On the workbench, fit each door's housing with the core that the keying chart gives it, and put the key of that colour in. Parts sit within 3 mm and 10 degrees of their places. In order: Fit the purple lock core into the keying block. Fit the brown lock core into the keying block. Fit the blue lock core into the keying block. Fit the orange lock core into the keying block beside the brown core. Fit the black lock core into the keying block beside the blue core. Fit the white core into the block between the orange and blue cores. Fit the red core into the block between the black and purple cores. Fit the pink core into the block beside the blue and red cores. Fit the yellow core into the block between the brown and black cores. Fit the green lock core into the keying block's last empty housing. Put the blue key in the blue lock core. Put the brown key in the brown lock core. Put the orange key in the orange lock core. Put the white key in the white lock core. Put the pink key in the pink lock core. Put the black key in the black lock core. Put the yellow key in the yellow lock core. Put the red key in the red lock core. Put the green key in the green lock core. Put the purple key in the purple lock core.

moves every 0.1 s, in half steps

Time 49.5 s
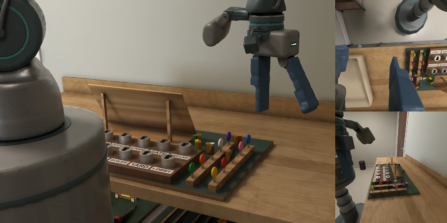C518 R542567454500600500435500576090e481431441

R496498499
R498496500
hold
Re496506499
hold
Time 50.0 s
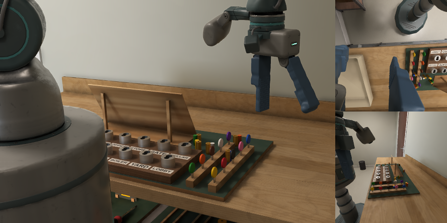C518 R542567454500600500435500576090e481431440

Re490512498
R496496501e488514498
Re486518498
Re486516498
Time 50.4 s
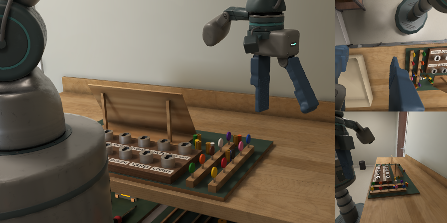C518 R542567454500600500435500576090e478434440

R498496500e484520497
Re482522497
Re480524497
Re480526497
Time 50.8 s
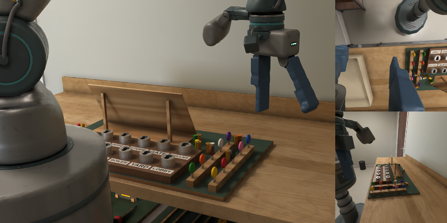C518 R542567454500600500435500576090e474438439

Re478530496
Re478532496
Re478532496
Re478532496
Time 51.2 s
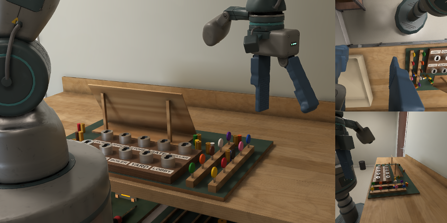C518 R542567454500600500435500576090e469444438

Re480534497
Re480534497
Re480534497
Re482536497
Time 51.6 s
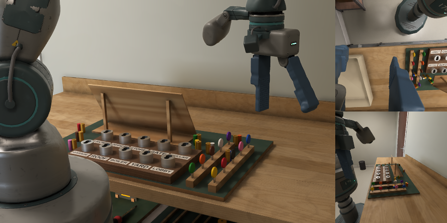C518 R542567454500600500435500576090e464452437

Re482536497
Re484536497
Re484536497
Re484538497
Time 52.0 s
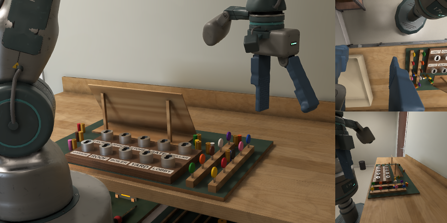C518 R542567454500600500435500576090e460459436

Re486540498
Re486540498
Re486540498
Re488540498
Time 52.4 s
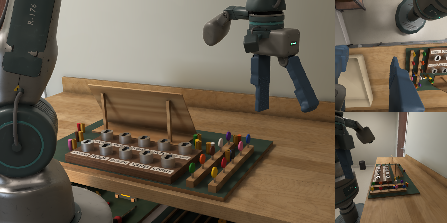C518 R542567454500600500435500576090e456467435

Re490540498
Re490540498
Re492536499
Re494530499
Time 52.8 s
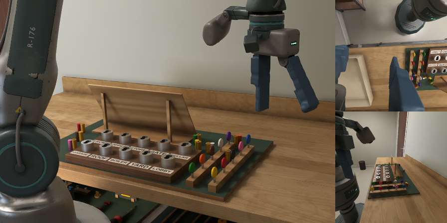C518 R542567454500600500435500576090e454475435

Re496524499
R498500500e498522500
Re498520500
hold
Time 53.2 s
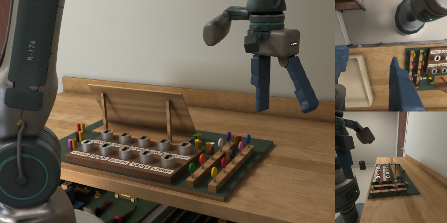C518 R542567454499600500435500576090e453480434

Re500510500
hold
hold
hold
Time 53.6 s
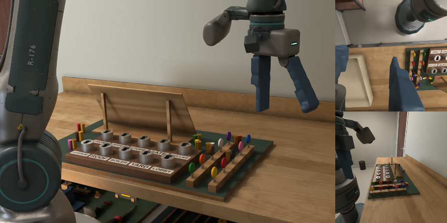C518 R542567454500600500435500576090e452481434

hold
R491494519500498500460
R483490540500494500460
R474488569500490500460
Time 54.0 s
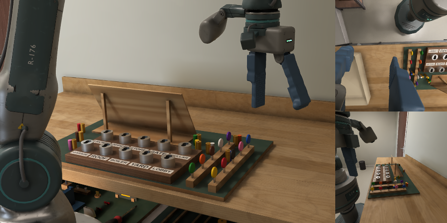C518 R540566459499600500433500575071e452481435

R467490590500488500460
R463492601500486500466
R462492603502486498500
R462494605502486500500
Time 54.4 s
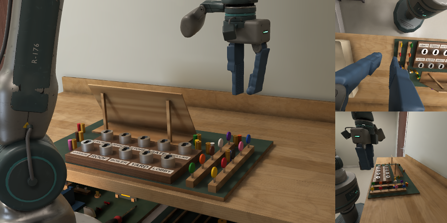C518 R533564480500600499426501568024e450481439

R462496605502486500500
R464498605502486500500
R462498603502486500500
R462498603502486500500
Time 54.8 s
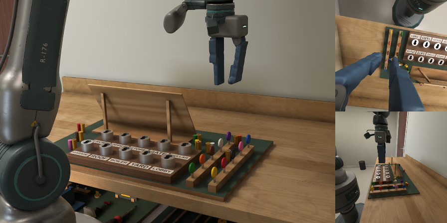C518 R526564502500600499420501560024e451482445

R462498603502486500500
R462498603502486500500
R464498605502486500500
R464500603502486500500
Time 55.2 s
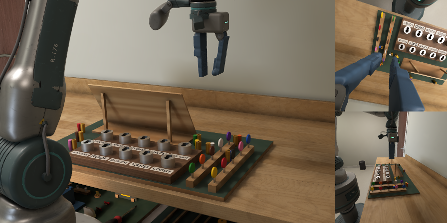C518 R518564525500600499414501551024e454485455

R464504603502484500500
R465506602502486500500
R465510602502486500500
R463514599502486500500
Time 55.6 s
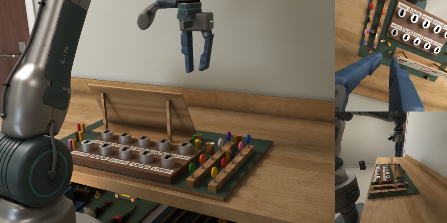C518 R511566547500600499409501542024e457490468

R463520599502486500500
R465526598502486500500
R468532596502486500500
R468542592502486500500
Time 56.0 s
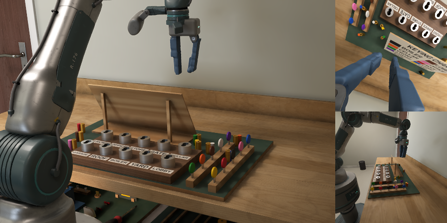C518 R504572568500600499405501532024e459499483

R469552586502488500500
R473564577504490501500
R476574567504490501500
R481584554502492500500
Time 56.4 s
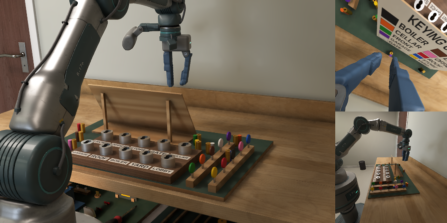C518 R498587584500600499403500525024e460510497

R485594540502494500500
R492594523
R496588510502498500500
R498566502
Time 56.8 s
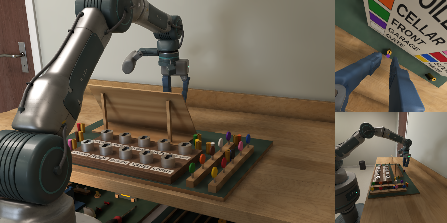C518 R496607589500600499403500522024e461518504

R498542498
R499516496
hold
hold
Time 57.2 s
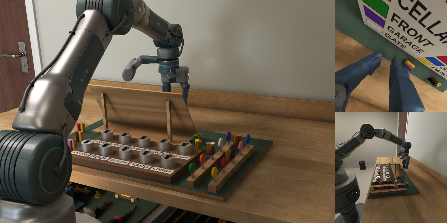C518 R496611589500600500403500522024e461519505

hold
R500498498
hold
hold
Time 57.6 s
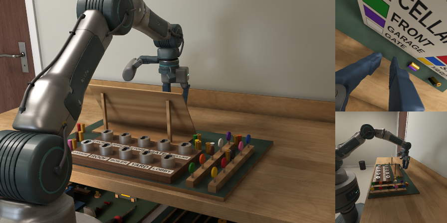C518 R496611590500600500403500522024e462519505

R501480496
R501462496
R498440498
R498432498
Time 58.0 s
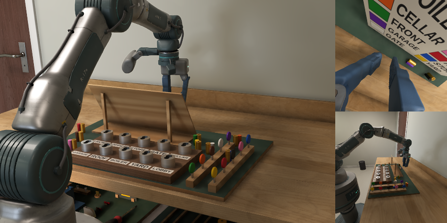C518 R496602590500600500403500523024e461518504

R498442498
R501462496
R501482496
R501492496
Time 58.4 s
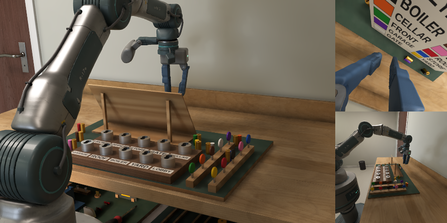C518 R496596589500600500403500523024e461516502

hold
hold
hold
R498496498
R499494496
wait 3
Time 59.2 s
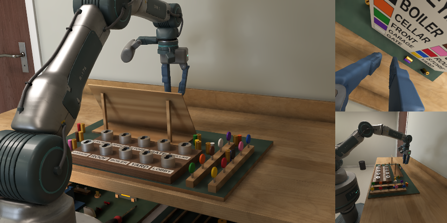C518 R496595589500600500403500523024e460516502

R488488502502504502515
R474480510503510505500
R452480522503518507500
R435490534505526509500
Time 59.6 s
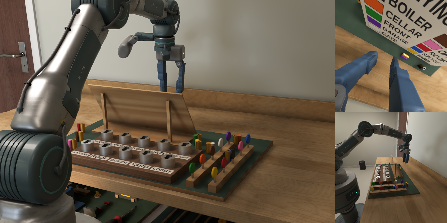C518 R491593592497600501405497530039e459516503

R426506540506528511500
R431522535506528513500
R445548527504522511500
R458572519503516509500
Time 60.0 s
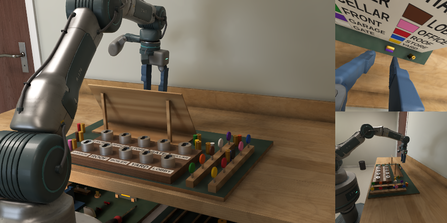C518 R477598600490599506413489547039e455519507

R474580512501510504500
R487574504502504502500
R496554497
R501534496502500500500
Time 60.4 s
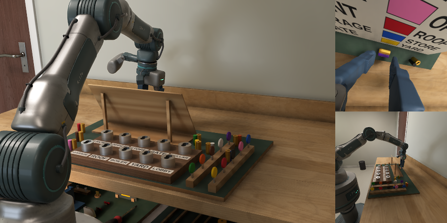C518 R473614602488599507415486551039e455523510

R501514496
hold
hold
hold
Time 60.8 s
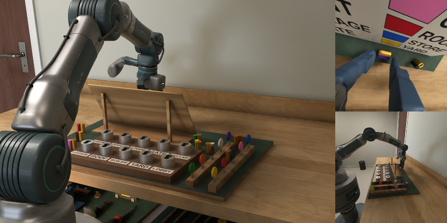C518 R473616602488599507415486551039e455523510

R500506498
R500514498502502500500
R501518496
R501514496
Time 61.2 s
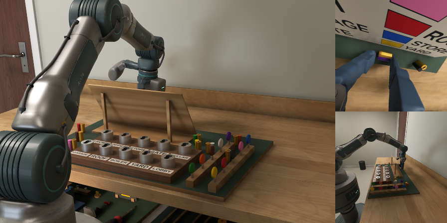C518 R474620602488599508416486552039e455524510

R500512498
R500512498
hold
R499500496
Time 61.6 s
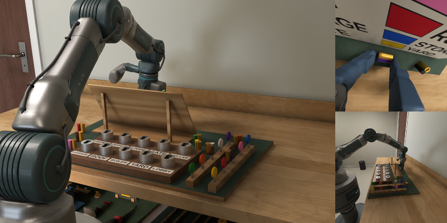C518 R474622602488599508416486552039e455525511

hold
hold
R500498498500500500484
hold
hold
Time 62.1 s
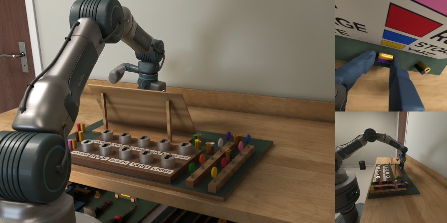C518 R474622602488599508416486552036e455525511

hold
hold
hold
R499498496500500500491
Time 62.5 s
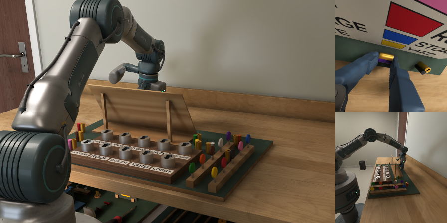C518 R474622602488599508416486552031e455525511

hold
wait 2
R498478498
R498454498
R497422495
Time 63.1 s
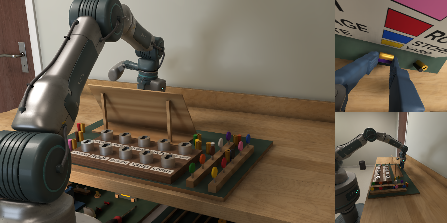C518 R473618602488599508416486552031e455523510

R495402493500498500500
R488392490500494500500
R480392484500492500500
R471394479500488498500
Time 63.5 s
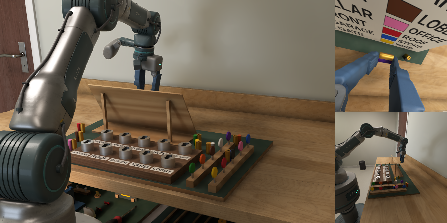C518 R471597600488599508414486549031e453516505

R464398474500484498500
R451406465498480500500
R440416457498476500500
R429432450498470500500
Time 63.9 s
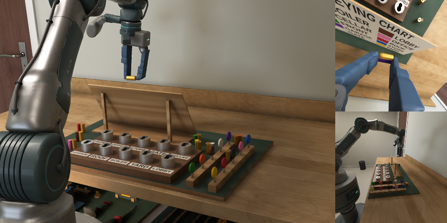C518 R461578594488599506408487536031e447506498

R422444444498466500500
R417460441498466500500
R413472441498464500500
R409486438498462500500
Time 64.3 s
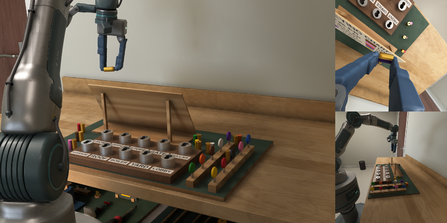C518 R444569582488599502401488512031e438497487

R411496438498462500500
R411506438498464502500
R413516439498464502500
R415530439498464502500
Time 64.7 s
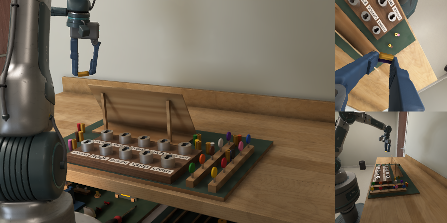C518 R425571570489599498402489484031e431491477

R419542442500466502500
R427556449500470502500
R437570455497474504500
R447582463497478504500
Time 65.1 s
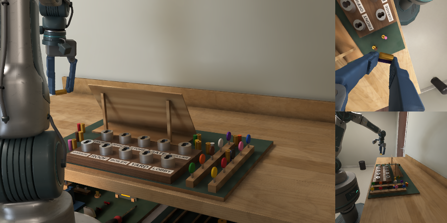C518 R410583559489599495408487463031e426489473

R459592469500482502500
R471598477502488500500
R481600483500492500500
R490596490500496502500
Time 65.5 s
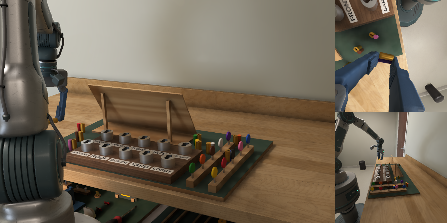C518 R403604554489599493413487453031e423491478

R495588493
R499566496
R501540496
R500516498
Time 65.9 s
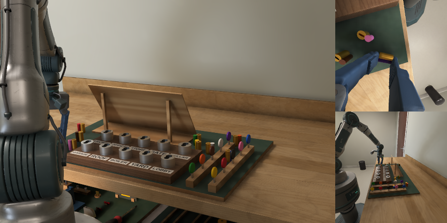C518 R402619554488599493413486453031e422496485

hold
hold
hold
R501504496
R501510496500500498500
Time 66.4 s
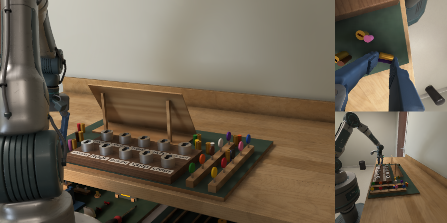C518 R402620554488599493413486453031e422496486

R500508498
hold
hold
hold
R501496496502500500510
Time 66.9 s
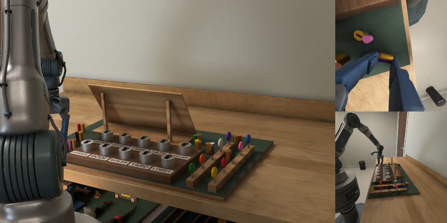C518 R402622554489599493413487453031e421497487

R500496498502500500506
R500496498500500500500
hold
R499498496
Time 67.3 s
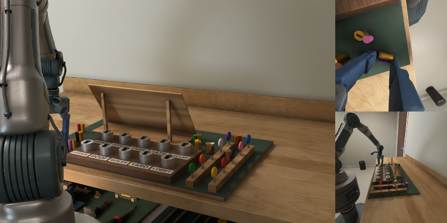C518 R402622554488599493413487453037e421497487

R497494495
R495484495500500500494
R496468497
R500462498502504498500
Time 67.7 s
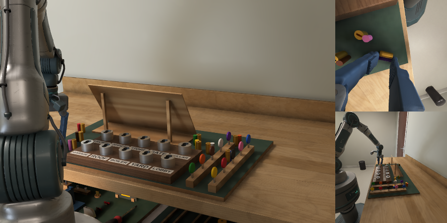C518 R402619554488599493413487453031e421495485

R502468498503510494500
R502478498506520489500
R502484500509526485500
R502488500511530484500
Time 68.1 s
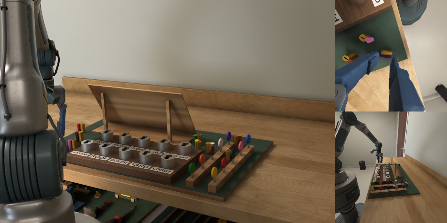C518 R402614554495600498407495464031e420493480

R502490500511532484500
R504492501513534486500
R504494501513532486500
R504494501515532486500
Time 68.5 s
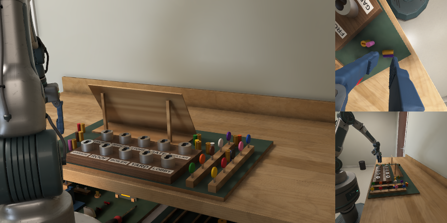C518 R403613555507600506401508488031e418491477

R502494500516532487500
R502494500516532487500
R504494501516532487500
R504496501518532489500
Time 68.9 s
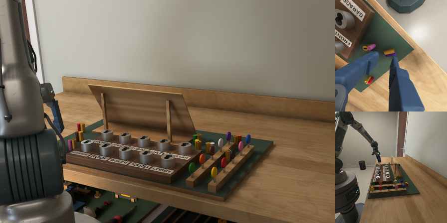C518 R404612555519597515402518513031e415491475

R504496499520530489500
R504496499522530490500
R502496500522530492500
R502496500522530492500
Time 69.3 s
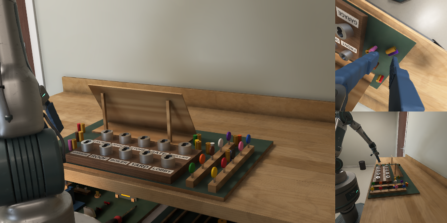C518 R405612556531592523409521537031e412491474

R504496501524530492500
R504496501524528492500
R502496500525528494500
R502496500525528494500
